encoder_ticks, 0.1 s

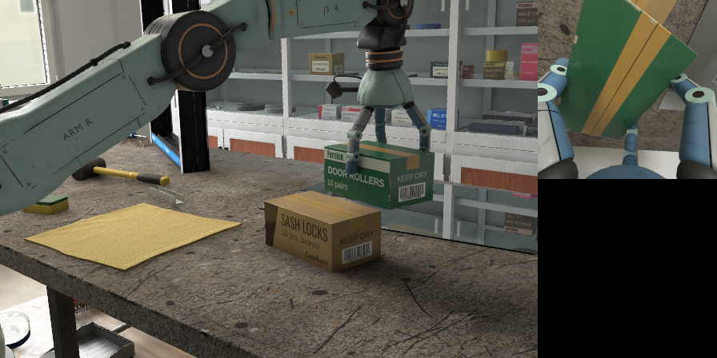R joints 16 51 31 2 89 -1, 656 -180 200, 7 0 -100, 97 -25 7, 108, tips 0 -81 145, 43 32 149, -39 33 147. Torso joints 312. Camera -241 -723 414, 72 65 -23, 67 -74 -3
2230,2624,2400,2075,3066,2032,108,0,-81,145,43,32,149,-39,33,147,312

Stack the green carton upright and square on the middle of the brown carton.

2182,2592,2459,2074,3036,2067,92,0,-46,151,42,5,147,-34,0,143,312
